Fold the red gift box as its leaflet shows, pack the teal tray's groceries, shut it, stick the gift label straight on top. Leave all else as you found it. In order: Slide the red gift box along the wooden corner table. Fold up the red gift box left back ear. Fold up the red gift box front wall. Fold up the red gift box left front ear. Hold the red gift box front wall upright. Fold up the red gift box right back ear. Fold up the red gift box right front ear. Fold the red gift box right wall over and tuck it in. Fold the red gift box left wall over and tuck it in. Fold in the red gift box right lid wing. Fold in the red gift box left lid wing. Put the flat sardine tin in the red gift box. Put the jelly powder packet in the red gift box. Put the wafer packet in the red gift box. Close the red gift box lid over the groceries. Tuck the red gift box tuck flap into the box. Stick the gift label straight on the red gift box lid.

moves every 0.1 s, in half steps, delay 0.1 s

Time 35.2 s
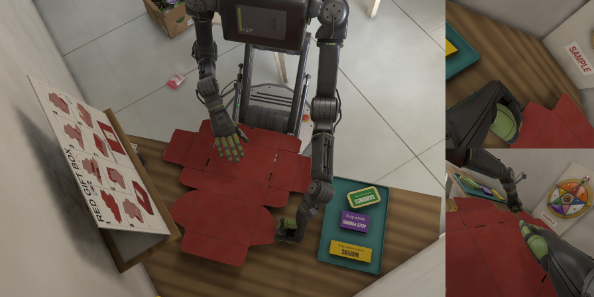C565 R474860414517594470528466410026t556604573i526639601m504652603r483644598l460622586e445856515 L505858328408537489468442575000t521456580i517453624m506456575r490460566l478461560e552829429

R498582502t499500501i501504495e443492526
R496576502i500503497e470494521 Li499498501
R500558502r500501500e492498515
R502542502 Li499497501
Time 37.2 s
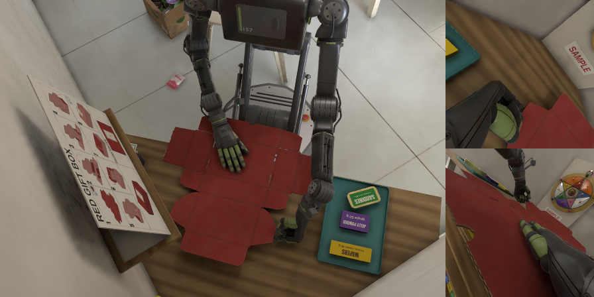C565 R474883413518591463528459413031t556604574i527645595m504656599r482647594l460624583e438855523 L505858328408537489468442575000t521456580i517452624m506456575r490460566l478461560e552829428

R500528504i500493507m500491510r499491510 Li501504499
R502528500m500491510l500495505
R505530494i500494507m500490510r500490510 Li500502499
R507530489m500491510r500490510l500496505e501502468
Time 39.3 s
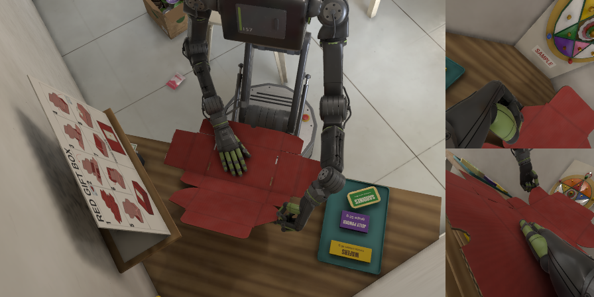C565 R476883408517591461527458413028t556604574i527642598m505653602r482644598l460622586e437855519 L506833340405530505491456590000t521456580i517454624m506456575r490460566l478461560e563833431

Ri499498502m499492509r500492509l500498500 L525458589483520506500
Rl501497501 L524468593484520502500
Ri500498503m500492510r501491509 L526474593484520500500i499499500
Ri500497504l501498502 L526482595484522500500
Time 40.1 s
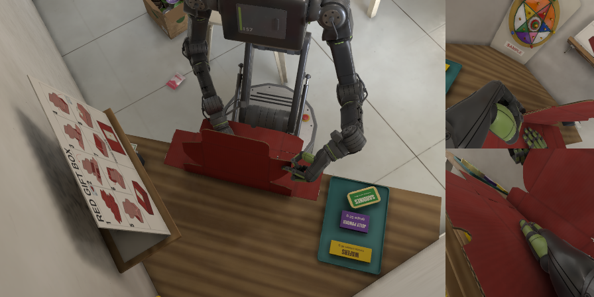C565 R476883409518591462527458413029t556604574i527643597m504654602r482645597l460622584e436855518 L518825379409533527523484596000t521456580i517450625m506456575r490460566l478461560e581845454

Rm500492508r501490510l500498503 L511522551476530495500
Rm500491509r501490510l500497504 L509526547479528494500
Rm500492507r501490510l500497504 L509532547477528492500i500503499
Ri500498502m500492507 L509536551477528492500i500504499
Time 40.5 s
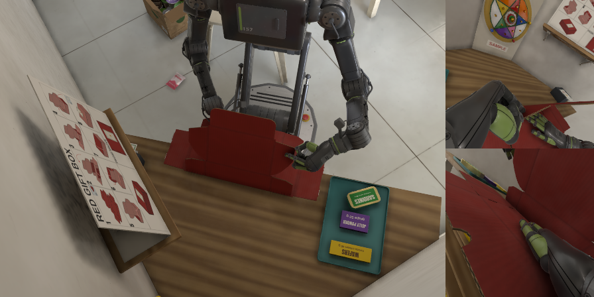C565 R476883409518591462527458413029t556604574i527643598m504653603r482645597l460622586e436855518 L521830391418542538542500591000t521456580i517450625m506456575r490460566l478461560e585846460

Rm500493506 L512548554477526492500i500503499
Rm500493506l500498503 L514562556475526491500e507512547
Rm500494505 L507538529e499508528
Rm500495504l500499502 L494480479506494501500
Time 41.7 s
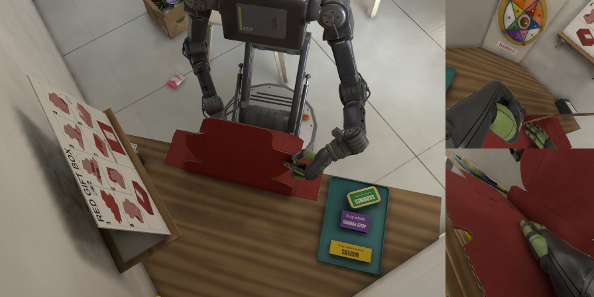C565 R476884409517591463527459413031t556604574i527645595m504655598r482647595l460624583e437854518 L516824374409532527522482596000t521456580i517453624m506456575r490460566l478461560e580843449

Ri500496504m500498501l500496504 L475500415524472503500i500501500
Ri500496505m500498503r501487514 L473512409520476500500t500501501i500500501
Rm500497504 L473520411516480498500i500501500
Rm500497504r501486514 L474524419514482497500i500499500
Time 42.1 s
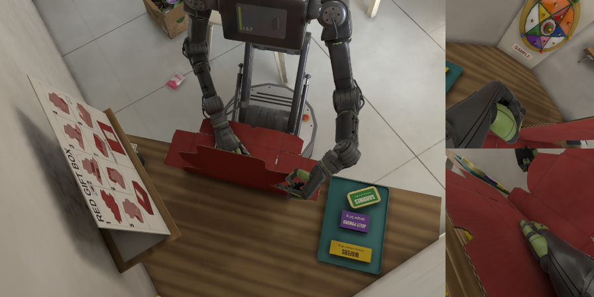C565 R476884409518591463527459413030t556604574i527645595m504655598r482647595l460624583e437854518 L510825355405528515505468594000t521456580i517453624m506456575r490460566l478461560e572838439

Ri500495506m500497504r501486514 L485524436508488497500i500499500
Rm500497505r501486514 L501516456t499500500
Rr501486513 L522510466492504495500i500498501
Rm499497505l499497504 L544504468485510490500t500499500i500498501
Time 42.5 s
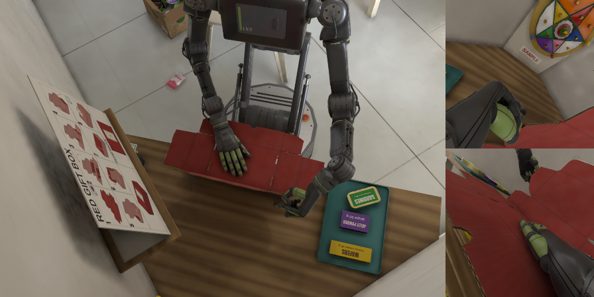C565 R476883409518591462527459413030t556604574i527644596m505654599r482646596l460624584e436854518 L510829345405530513502466594000t521457581i518454624m506456575r490460566l478461560e569833432

Rm499496505r501486513 L549506473481514486500
Rl499496505 L538512484481514486500i499499500
Rm500496506 L524532497483514486500
Rr501486514l500496505 L517556506483514488500
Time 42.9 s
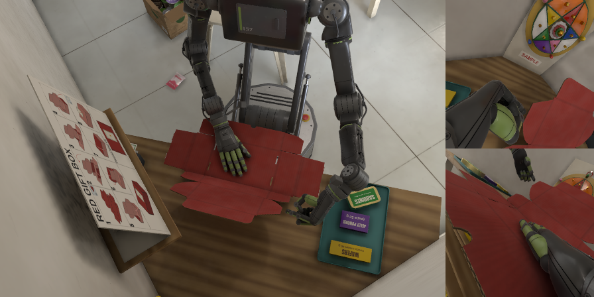C565 R476883409518591462527458413030t556604574i527644597m504654600r482646596l460623585e436854518 L519833341411541517509478597000t521456581i517454624m506456575r490460566l478461560e573829429

L515576514483514488500
Rm500495506l500496504 L514586520483514486500
Ri500496504l500496504 L512582523483516486500
Rr501486514 L510566523483516486500
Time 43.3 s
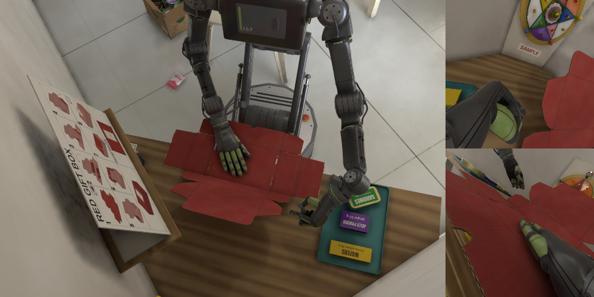C565 R476883409518591462527458413030t556604574i527643597m504654601r482645597l460623585e436854518 L522850346417552521518490598000t521456581i518454624m506456575r490460566l478461560e574833434

Rm500495506l500496504 L500544522483516488500
Ri500496504r501486513 L488528523485516488500
Rm500494506r501487512 L469516525483518486500
Rm500492508 L455512529482522484500
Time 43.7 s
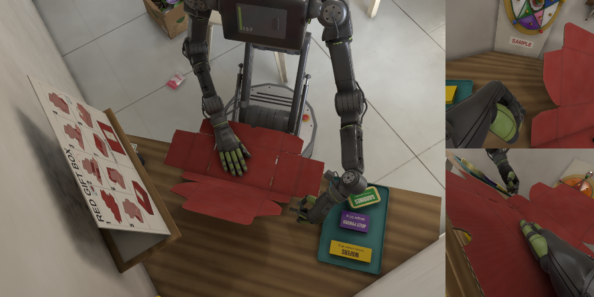C565 R476883409518591462527458413029t556604574i527643597m504654602r482645597l460622586e436854518 L520858351425562524530500595000t521456581i518454624m506456575r490460566l478461560e574835436

Rm500493507r501486513 L457508526483518486500
Rm500496503 L479502512
Rm500496504 L494500501
hold
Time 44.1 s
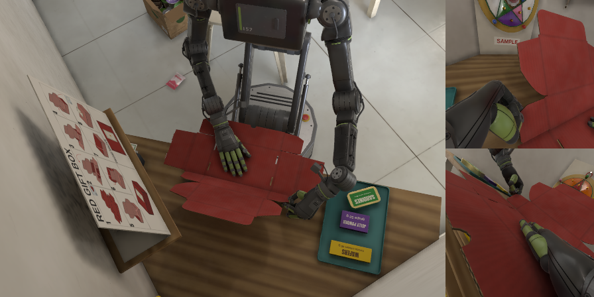C565 R476883409518591462527458413029t556604574i527643597m504654601r482645597l460622586e437854518 L515859355431568524538505592000t521456581i518454624m506456575r490460566l478461560e573837438

Rm500495505
Rl500497503 L500500500500502500500
Ri500497503r502486512 L500500498502500500500
Rm500494506 L509498489509490507500
L518496480519480514500
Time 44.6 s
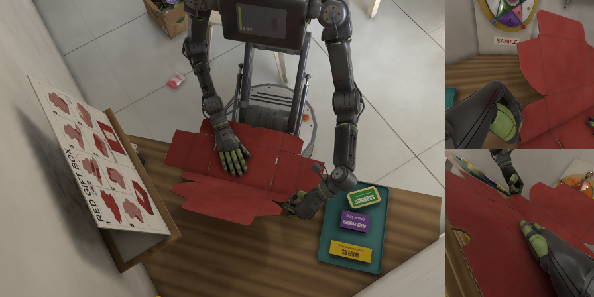C565 R476883409518591462527458413029t556604574i527643597m504654601r482645597l460622585e437854518 L515859354431568525537504593000t521456581i518454624m506456575r490460566l478461560e573836438

Ri499497504r501485513 L521494476522476516500
Rr501486513 L517492476523476514500
Rm500494507 L507488475523476514500
Ri500497503 L497484474525476515500
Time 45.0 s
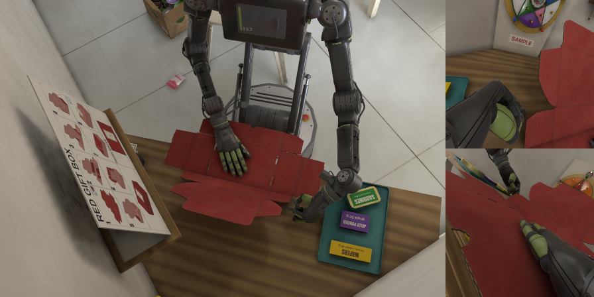C565 R476883408518591462527458413029t556604574i527643597m504653601r482645597l460622585e437854518 L519857349419555522521492597000t521456581i518454624m506456575r490460566l478461560e573836437

L487478472525478515500
Rm500495507 L479472472523478514500
Rr501486514 L471466473523476514500
Rl500497503 L463458474525476515500
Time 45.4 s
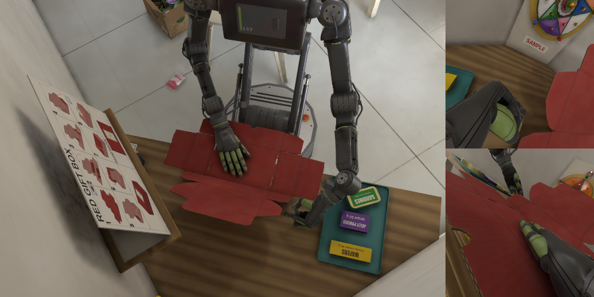C565 R476883409518591462527458413029t556604574i527643597m504654601r482645597l460623585e436854518 L516851343411542516506475597000t521456581i518454624m506456575r490460566l478461560e569834434

Rm500495506r502485515 L457450473525478513500
Ri500498503m500494506r502485514 L457444473523480512500
Rm500495505l500497504 L468448483515484510500
Rr501486513 L483452494
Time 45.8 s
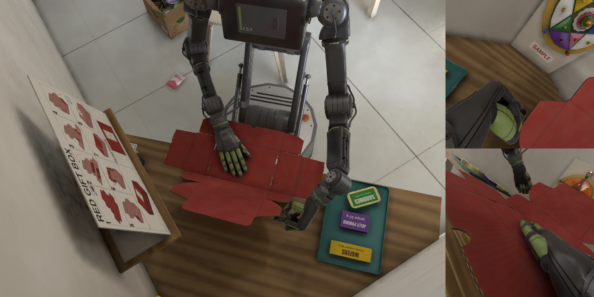C565 R476883409518591462527458413029t556604574i527643597m505654602r483645597l460622585e436854518 L507840338405531508494459591000t521456580i518454624m506456575r490460566l478461560e564831430

Ri499499502 L496452516500500502500
Rm500494506l500497503 L508454537494506501500
Ri499497503l500498502 L518460560490512503500
L522464579486516503500
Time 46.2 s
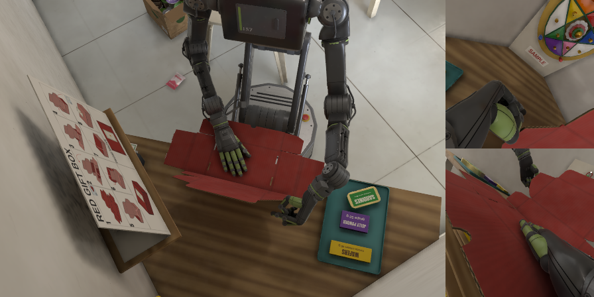C565 R476883409518591462527458413029t556604574i527643597m505654601r482645597l460623585e437854518 L507830343405529508496461592000t521456580i518454624m506456575r490460566l478461560e567834434

Ri500498501m499494506r501485513l500498503 L525472589486518501500
L527480591486518501500t500499500
Rl500498502 L527488591486518503500
Ri500499500m500494507r501486513 L525494591484520502500e530532559
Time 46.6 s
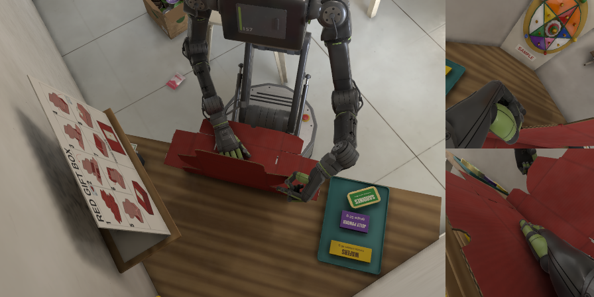C565 R476883409518591462527458413029t556604574i526643598m504653602r482644598l460623586e436854518 L513824363406529516507471595000t521456580i518454624m506456575r490460566l478461560e576842445

Ri500499500l500498503 L521500585482524500500
Ri500499499r501486513l500499502 L519508572478528498500
Ri500500498 L516516560476528495500
Ri500501497m500494506l500499501 L513520550478528496500
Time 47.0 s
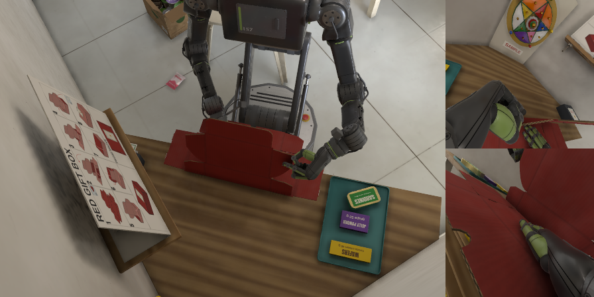C565 R476883409518591462527458413029t556604574i526643598m504654602r482645598l460623586e436855518 L518825381410534528524486596000t521456580i518454624m506456575r490460566l478461560e582846456

Ri500501496r501486513 L511524545479528494500
Ri501502495 L510528543477528494500
Ri501502495 L510532541479526494500
Ri500501499m500493507l500499501 L510534541481524494500
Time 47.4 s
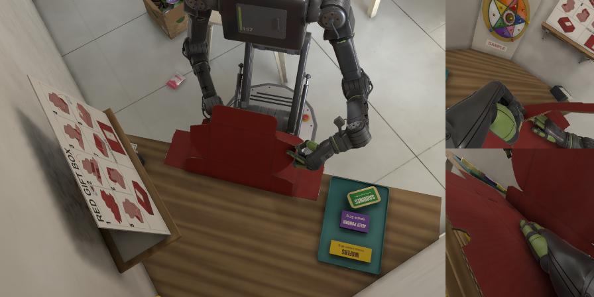C565 R476883409517591462528458413030t556604574i527644594m504654601r482645597l460623586e437855518 L521831392418543538543501590000t521456580i518454624m506456575r490460566l478461560e586846461

Rl500498500 L508534537483520494500
Ri500499503 L507536533484516496500i500498501
Ri500498503m500493508l500498500 L507538531486512497500t501500500i500497501
Rl500499500 L505536527488510497500t501500500
